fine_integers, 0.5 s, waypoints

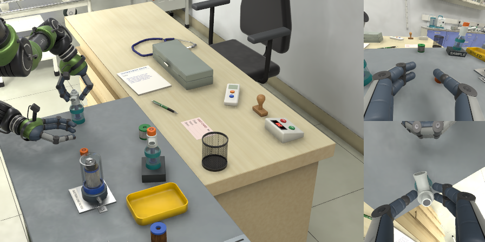R 475 144 100, -6 4 -100, -77 64 7, 29, tips 0 -22 143, 12 24 147, -12 25 146. L 386 19 56, 85 -49 -21, -50 -87 0, 35, tips 0 27 146, 12 -25 146, -12 -25 146. Camera -187 -1314 976, 51 67 -53, 79 -61 -1
47550,14398,9983,13157,-28123,-900,2936,0,-2192,14288,1151,2428,14652,-1152,2479,14603,38579,1853,5617,21418,-5708,17357,3460,0,2655,14572,1151,-2513,14647,-1152,-2518,14647

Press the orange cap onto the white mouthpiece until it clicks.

51968,13293,18169,13158,-28121,-902,3299,0,-2487,14435,1152,2629,14652,-1151,2626,14603,38682,-339,6524,24289,-7302,13637,3469,0,2682,14578,1151,-2501,14657,-1152,-2506,14657
